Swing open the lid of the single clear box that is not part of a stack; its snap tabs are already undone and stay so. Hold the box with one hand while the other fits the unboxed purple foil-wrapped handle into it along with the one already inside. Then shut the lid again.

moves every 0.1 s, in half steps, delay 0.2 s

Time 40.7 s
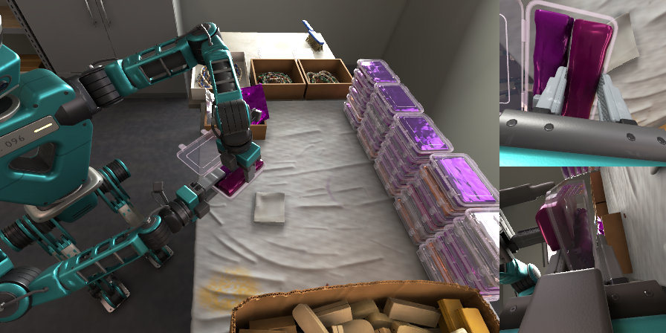C551 R487639355564501576499600500037e385648282 L501634354511598513577500437054e475579417

L500494500
L500482500
L500462500
L500446500e490474497
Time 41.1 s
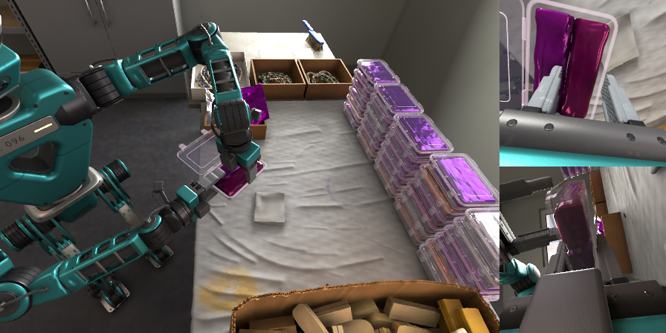C551 R487639355564501576499600500037e385648282 L501633354511598514577500437054e475578417

L500444500
L500458500
L500476500
hold
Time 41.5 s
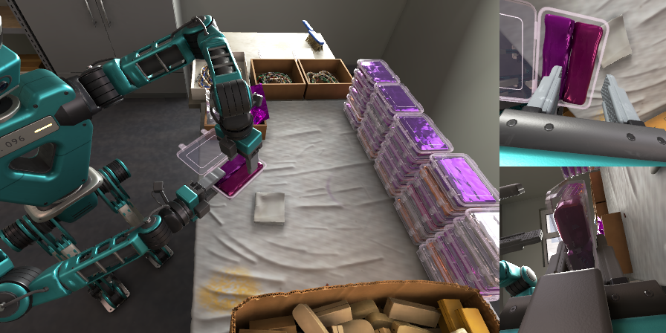C551 R487639355564501576499600500037e385648282 L501621354511599513577500437054e473573416

hold
hold
R500500500500500500504 L500492498496502498503
L500480498493502495506
L502468498489500493500
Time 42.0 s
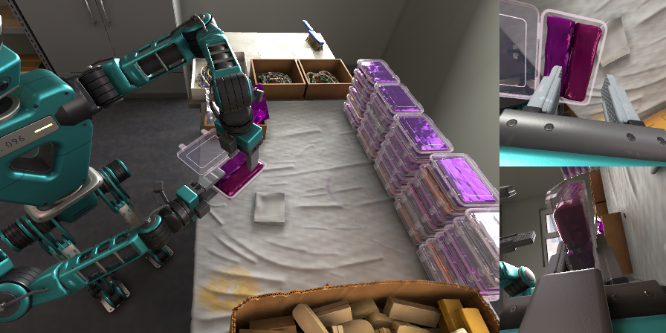C551 R487639355564501576499600500037e385648282 L501620354511599513577500436054e473573417

L502460496487500490506
R500498498502500500500 L501456494487502490500
R502494496504500502500 L501456494487502490504
R512486485511500511500 L503456494485502490500
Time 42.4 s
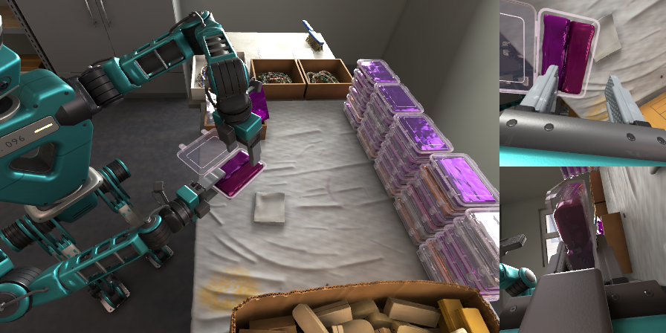C551 R487639355564501576499600500037e385648282 L501612353518598503576488436064e471572420

R519478472518500520500 L501454494485502490504
R524474463521500525500 L501454494487502490500
R527470459523500527500 L501456492487502490504
R527470459523500527500 L499456492485502490500
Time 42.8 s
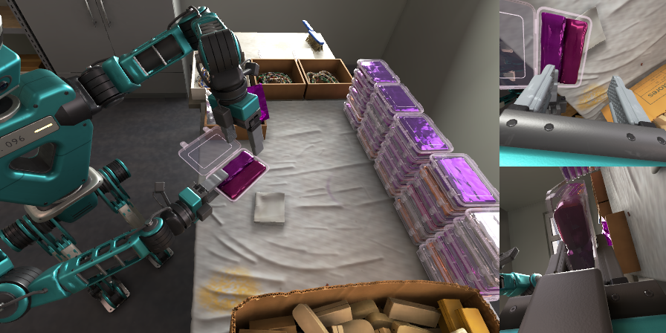C551 R491635349564500577486598511037e387645281 L501602351525597492574476437072e470571424

R527470459523500527500 L497456492485502490504
R527470461525500529500 L497456490485500488500
R529470461525502529500 L497456488485500488500e489486509
R529470461523502529500 L496456485487502490500
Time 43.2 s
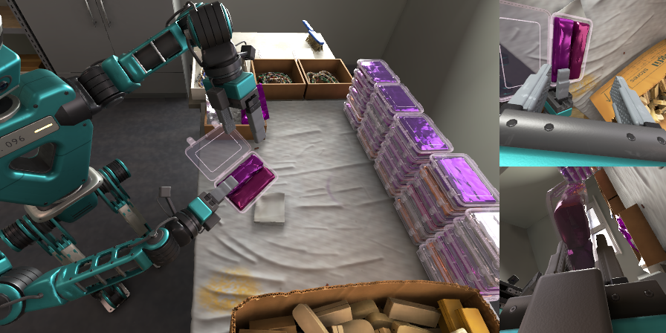C551 R496629341564500577468591526037e391639279 L501593350531593482571465439080e468570426

R527470459523500527500 L494458485487502490500
R527470459523500527500 L492462479485502490500
R527472461521500527500 L491470477485502490500
R522476470518500522500 L497498471489502493500
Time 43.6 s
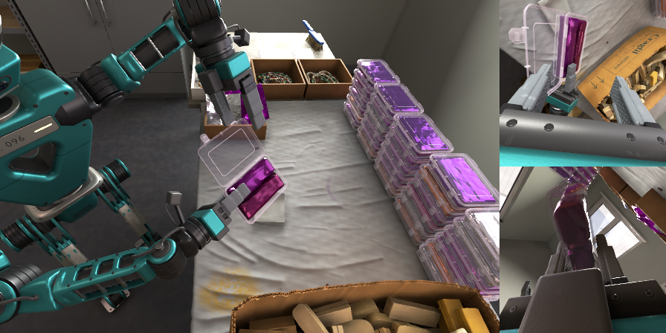C551 R502623332564500577449575542037e395631279 L500584346538588472567453443080e466567427

R514484480513502514500 L509530471493500495494
R507494489507502507500 L519550474
L523554478498500500494
L514544487500502500494
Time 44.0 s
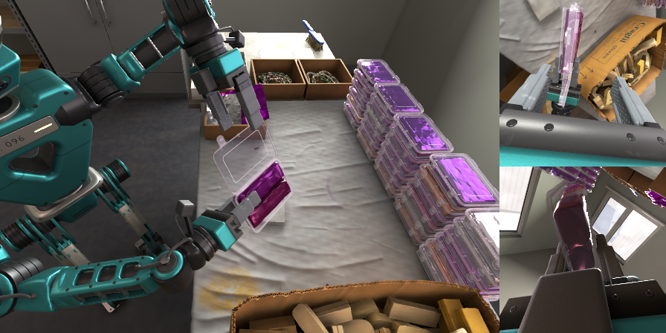C551 R506619326564500576439561551037e397626280 L501587340542584465564445446074e468569426

L502528498
L498518504500500500494
L495514506
L496510504500500500494
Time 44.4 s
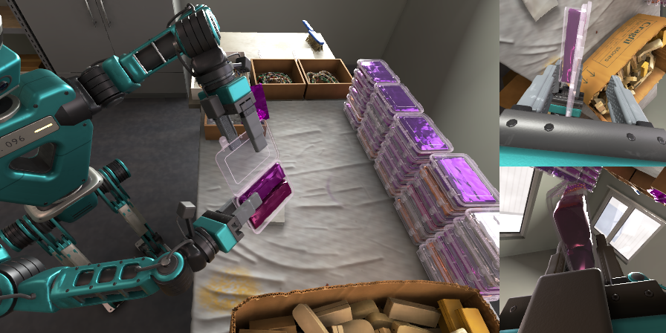C551 R506619326564500576439561551037e397626280 L503594338542584465564445446062e469572426

L496506504
L498504502500500500494
hold
L500500500500500500494
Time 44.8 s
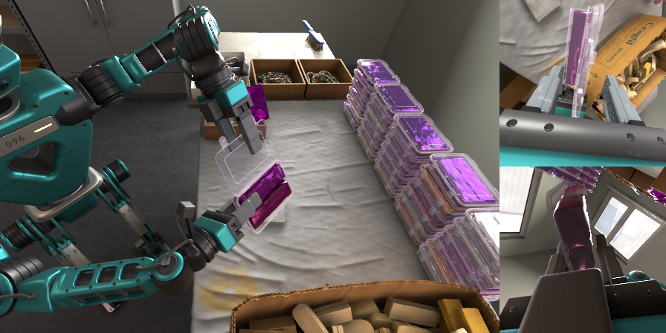C551 R506619326564500576439561551037e397626280 L502596339542584465564445446050e469573428

R500498500
L500500500500500500494
hold
L500500500500500500494
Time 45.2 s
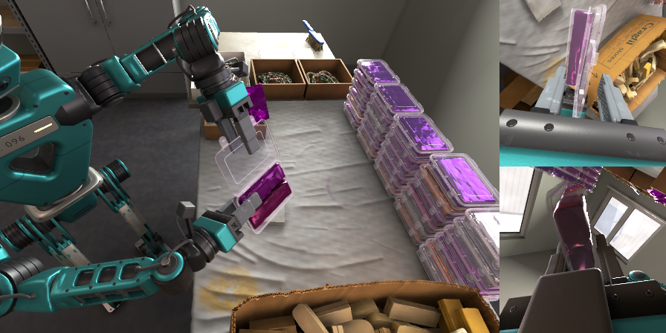C551 R506619326564500576440561551037e397626280 L502596339542584465564445446039e469573428

hold
L500500500500500500494
hold
L500500500500500500494
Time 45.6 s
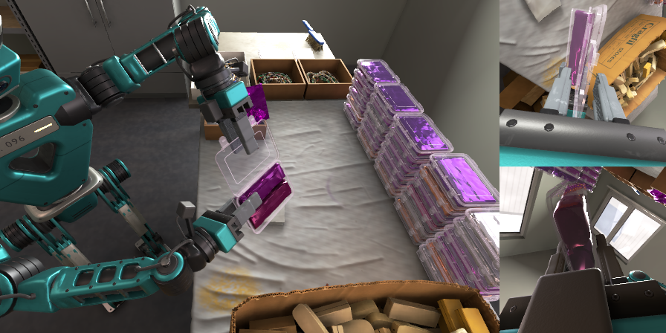C551 R506619326564500576440561551037e397626280 L502596339542584465564445446026e469573428

hold
L500500500500500500494
hold
L500500500500500500495
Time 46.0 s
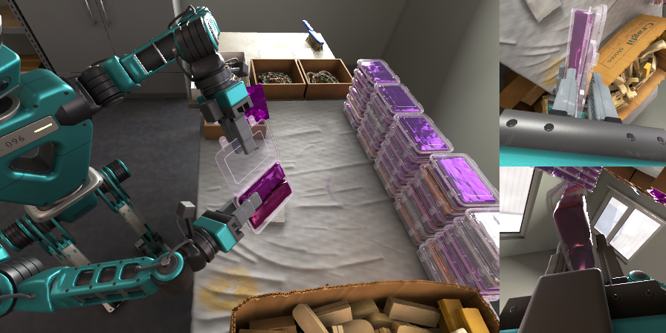C551 R506619326564500576440561551037e397626280 L502596339542584465564445446014e469573428

hold
L500500500500500500497
hold
hold
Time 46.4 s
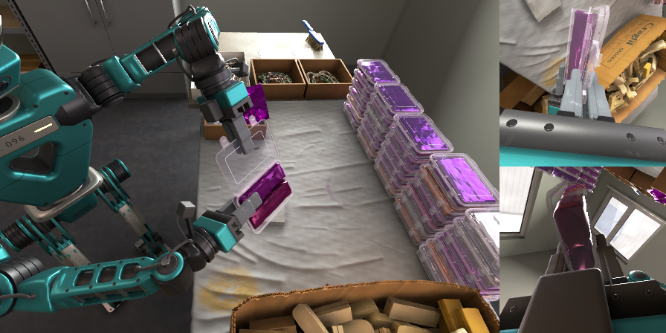C551 R506619326564500576440561551037e397626280 L502596339542584465564445446009e469573427

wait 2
R500500500500498500525
hold
R500500500500500500500
L498498500
hold
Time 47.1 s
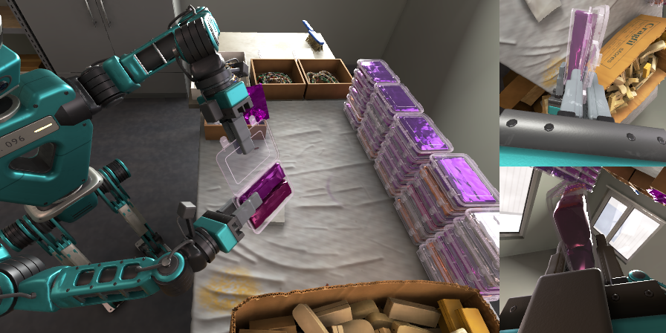C551 R506619326564500577439561550041e398626280 L502596339542584465564445446008e469573427

hold
hold
hold
R491500491 L502498502
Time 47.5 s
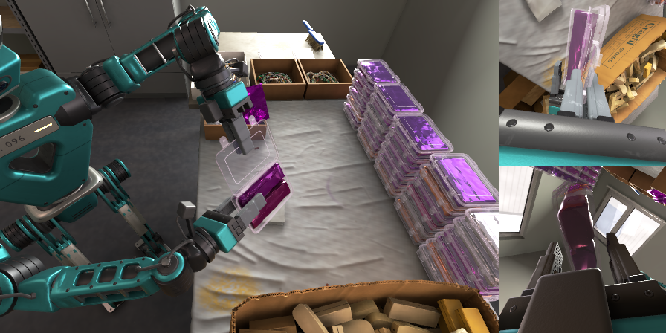C551 R506619326564500577439561550062e398626280 L502596339542584465564446446008e469573427

R479500475 L505498507
R463500454500500500503 L507500509
R447500436e449514432 L511500513
R434498426500504500504 L512498515
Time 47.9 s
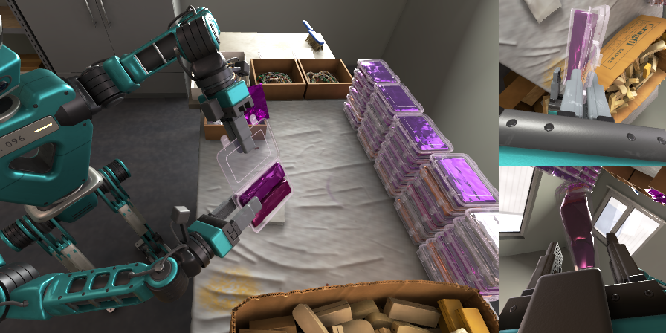C551 R502619321564501577439561551062e393628274 L503596340542584465564446446008e469573428

R426492427500512500500 L512498515
R419486430500520500500 L510498515
R415482434500526500500 L512500515
R414482440500526500500 L514508504498504498500
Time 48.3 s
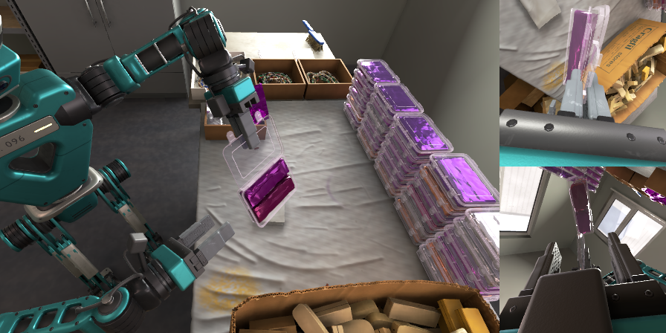C551 R485617305571501570444561556066e375631256 L506596343542584465564446446008e469575430

R422484447500524498500 L514520483498512500500
R442488459500518498500 L514538463496524500500e507510495
R472494481500508500500 L516558447492532497500
L515570441491536495500
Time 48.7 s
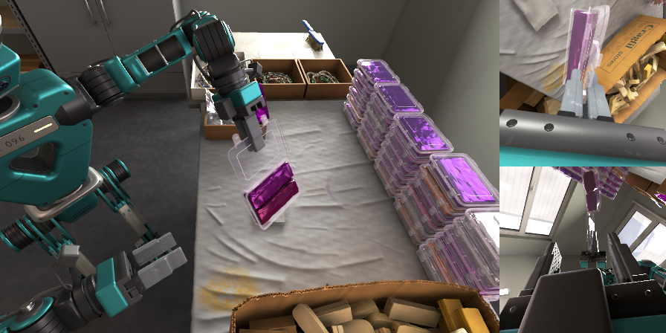C551 R469614293583500556456561565066e353627244 L509601340538583460559445441008e470577430

R500500500 L515574441489536495500
L513574443487536492500
L510574447487536490500
L509576453487534490500
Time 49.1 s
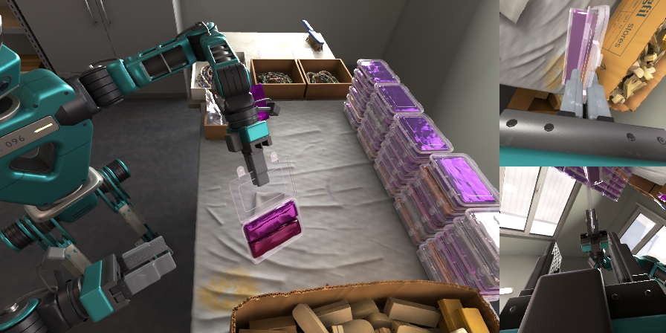C551 R468614292583501555456561566066e352626243 L512619326527577442536436432008e473584427

L508574463487530490500
L503566476491522493500e507524493
L501550492
L497538506508502501500
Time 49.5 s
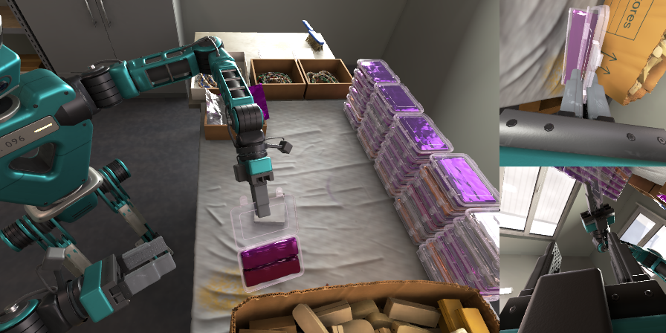C551 R468614292583501555456561566066e352627243 L514635319518571433519430431008e476591425

L494534521521500506500
L491536527531500510500
L493540523537500510500
L496538516533500508500
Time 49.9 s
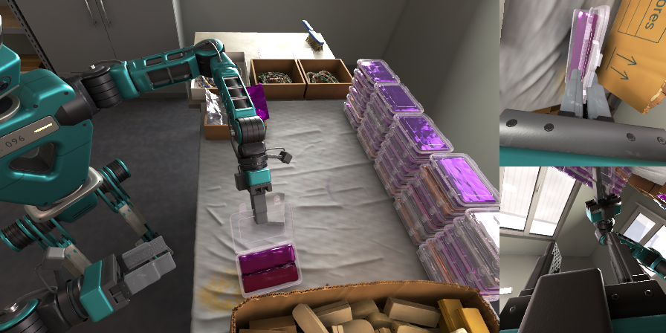C551 R468614292583501555456562565066e352627243 L512643324515583446522444420008e477591422

L497532508525500507500
L500522504516500504500
L500508502
hold
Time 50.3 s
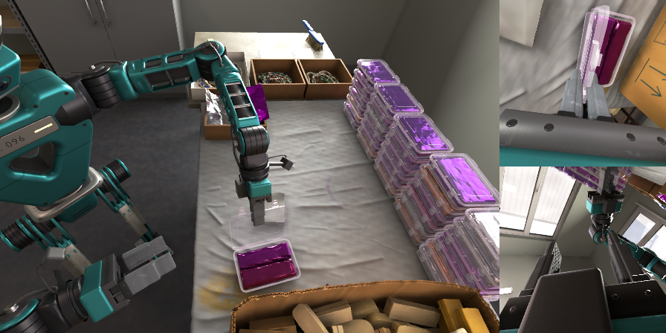C551 R468614292583501555456561566066e352627243 L512649325511591461524459412008e478589415

L500498500500500500500
hold
hold
L500500500500500500526
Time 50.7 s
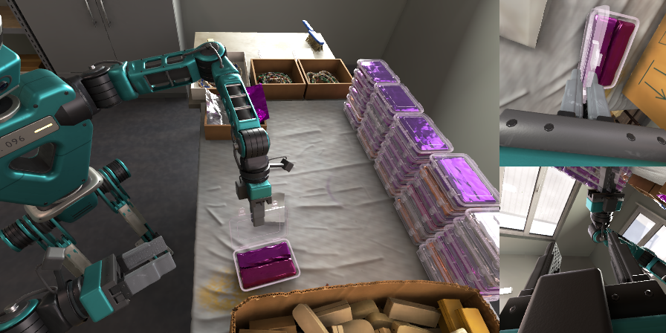C551 R468614292583501555456562565066e352627243 L512649325511591461524460412008e478589414

hold
hold
hold
hold
hold
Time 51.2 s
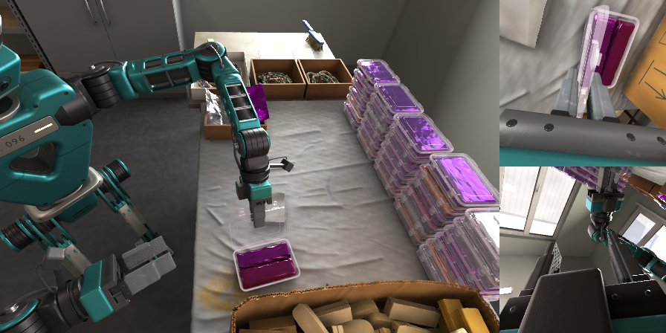C551 R468614292583501555456562565066e352627243 L512648325511592461524460412026e478589414

L501500494498500500503
L504498484
L507496471498500500510
L513492457496500500500
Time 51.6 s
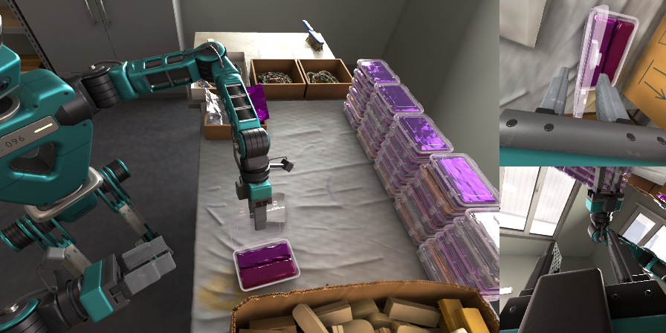C551 R468614292583501555456562565066e352627243 L512648324511591460524459412037e479589413

L514490445492502499511
L517488440490500497500
L517496440488500497504
L517506440486500496500
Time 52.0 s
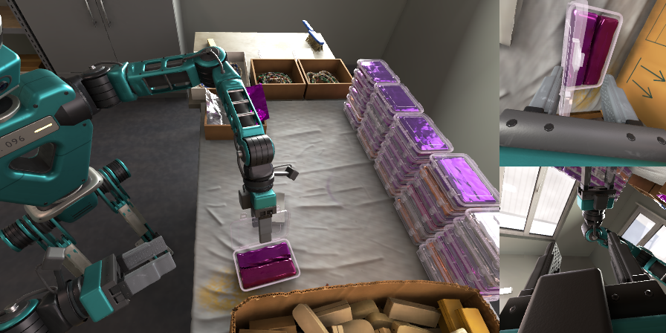C551 R468614292583501555456562565066e352627243 L515646313512589456523454414057e480590404

L517516444486500496500
L514520447487500494500
L511522459489500495500
L509522473492500497500
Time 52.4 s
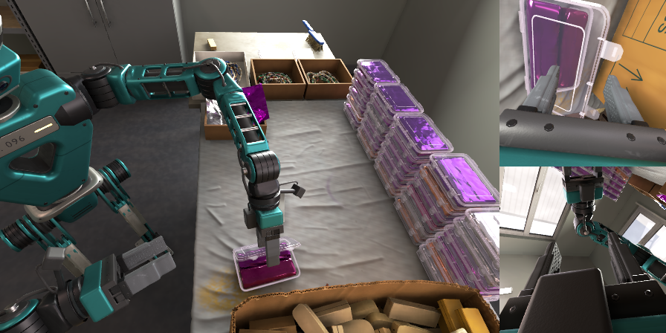C551 R468614292583501555456562565066e352626243 L518648301513585448522447418060e480594395

L506520485494500499500
L503516492496500500500
L500512496
L500510498
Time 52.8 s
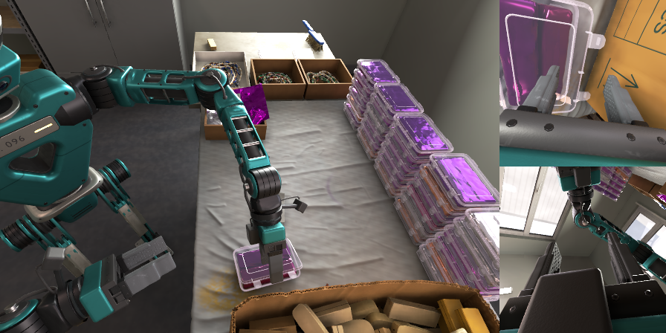C551 R468614292583501555456562565066e352627243 L520654296515581443521442422060e481597392

L500510498
L500510498
L500508498
L500506500
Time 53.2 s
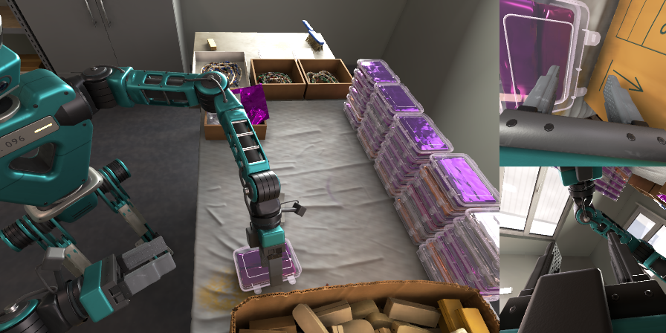C551 R468614292583501555456562565066e352627243 L520655295515581443521441422060e481598392

L500504500
hold
hold
hold
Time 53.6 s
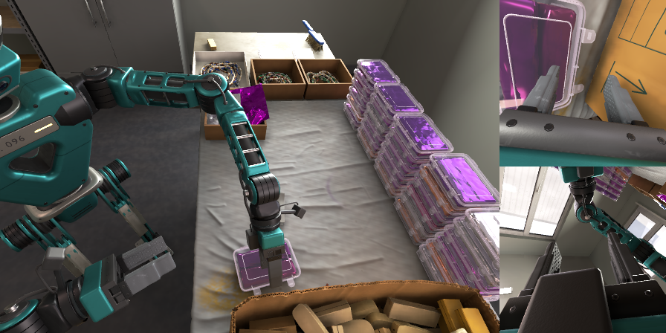C551 R468614292583501555456562565066e352627243 L520657295515581443521441422060e481599391

L500480500498500500508e500484502
L500456502498500500520
L491430509
L482414516500500500517
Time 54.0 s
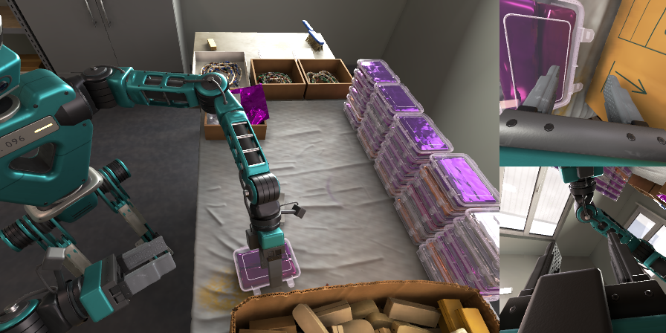C551 R468614292583501555456561565066e352626243 L520654295515581443521441422067e480596392

L471404523
L467404528502500500505
L469420527
L478442520
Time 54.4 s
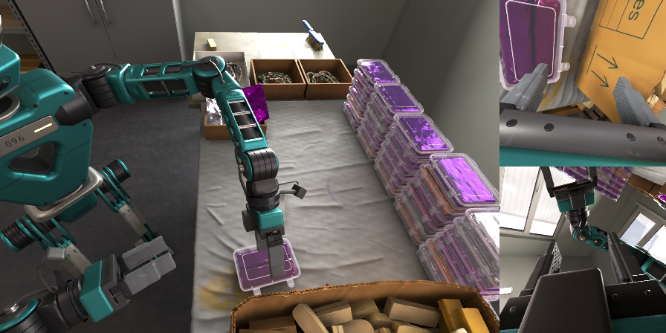C551 R468614292583501555456562565066e352627243 L514632300515581443521441422094e479586400

L489472511
hold
hold
hold
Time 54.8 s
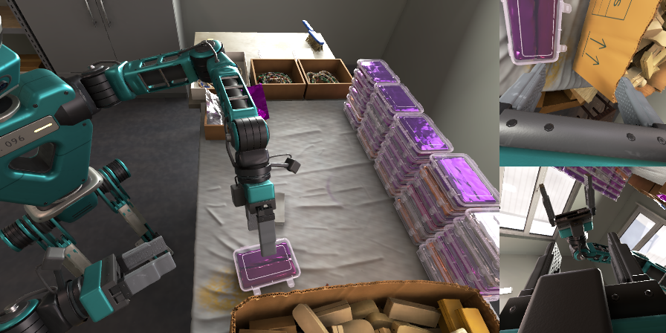C551 R468614292583501555456561565066e352627243 L511624303515581443521441422094e478583403

hold
hold
L500500500
hold
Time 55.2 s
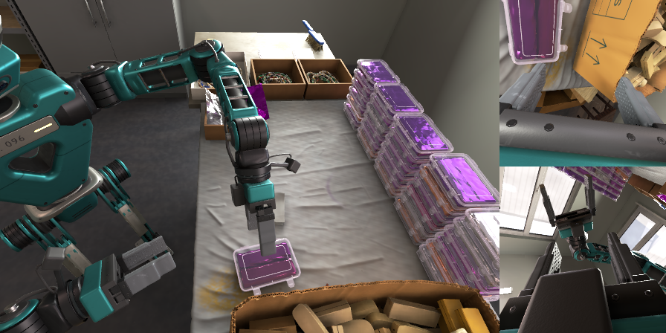C551 R468614292583501555456562565066e352627243 L511624303515581443521441422094e478583403

hold
hold
hold
hold
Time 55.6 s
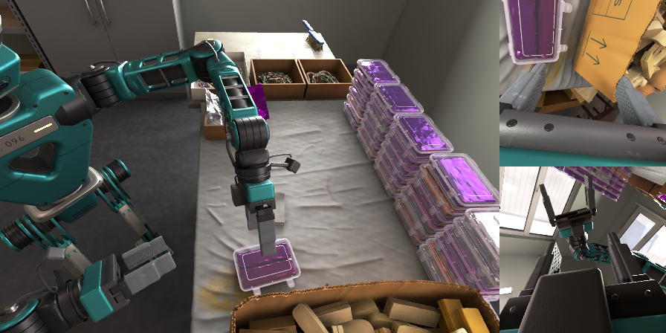C551 R468614292583501555456562565066e352626243 L511624303515581443521441422094e478583403

done
